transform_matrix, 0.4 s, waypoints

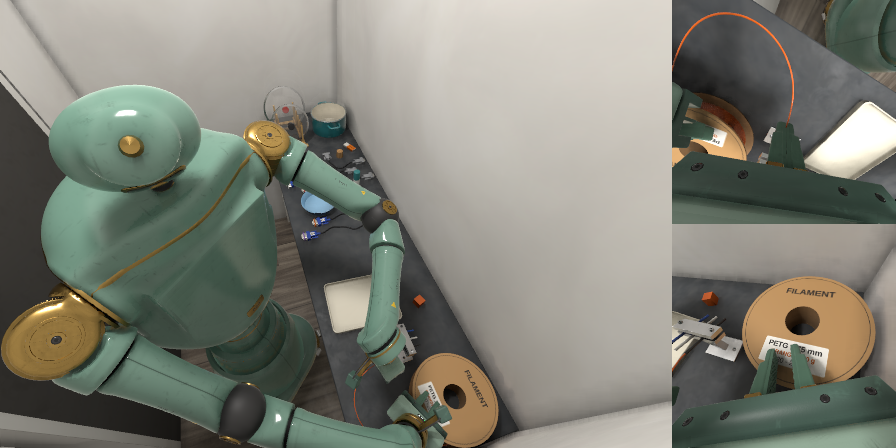R 610 37 70, 21 70 -68, 96 -29 0, 20. L 473 56 94, 6 10 -99, -87 49 0, 0. Base. Camera 486 -172 897, -31 54 -78, 87 49 -1
right matrix: 0.198 0.956 0.215 0.610 0.654 -0.292 0.698 0.037 0.730 0.002 -0.683 0.070; gripper: 0.020
left matrix: -0.483 -0.874 0.056 0.473 -0.868 0.486 0.103 0.056 -0.117 0.002 -0.993 0.094; gripper: 0.000
base: 0.000 0.000 0.000

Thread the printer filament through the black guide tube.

right matrix: 0.193 0.958 0.214 0.609 0.657 -0.288 0.697 0.038 0.729 0.006 -0.685 0.068
left matrix: -0.554 -0.831 -0.053 0.483 -0.827 0.557 -0.073 0.079 0.091 0.003 -0.996 0.091
